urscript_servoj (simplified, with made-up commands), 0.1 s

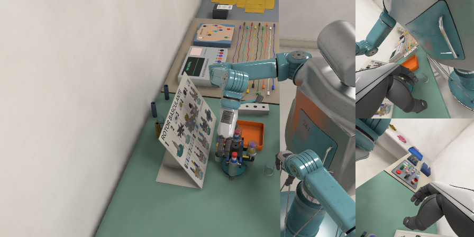R joints 89 26 -57 110 71 -87 29, 482 -28 261, 1 1 -100, 67 74 1, 42, tips 15 18 124, 24 76 125, 6 75 125. L joints 86 49 -76 134 100 -63 -22, 307 76 151, -1 -2 -100, 24 97 -2, 51, tips 15 -14 125, 24 -79 125, 7 -80 126. Torso joints 269. Base. Camera 816 563 1020, -20 -70 -68, -94 33 -6
right: servoj([1.5593, 0.4527, -0.9932, 1.9124, 1.2455, -1.5260, 0.5022])
right: rq_move(142)
right: set_thumb([0.015, 0.018, 0.124])
right: set_index([0.024, 0.076, 0.125])
right: set_middle([0.006, 0.075, 0.125])
left: servoj([1.5007, 0.8481, -1.3326, 2.3446, 1.7448, -1.0970, -0.3771])
left: rq_move(121)
left: set_thumb([0.015, -0.014, 0.125])
left: set_index([0.024, -0.079, 0.125])
left: set_middle([0.007, -0.080, 0.126])
set_torso([0.269])
set_base([0.000, 0.000, 0.0000])

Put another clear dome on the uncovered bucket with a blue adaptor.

right: servoj([1.5906, 0.4981, -0.9495, 1.7730, 1.3123, -1.5210, 0.3349])
right: set_index([0.023, 0.075, 0.125])
right: set_middle([0.006, 0.076, 0.125])
left: servoj([1.4572, 0.6957, -1.4297, 2.3280, 1.5549, -1.0284, -0.2596])
left: rq_move(120)
set_base([0.000, 0.000, 0.0002])
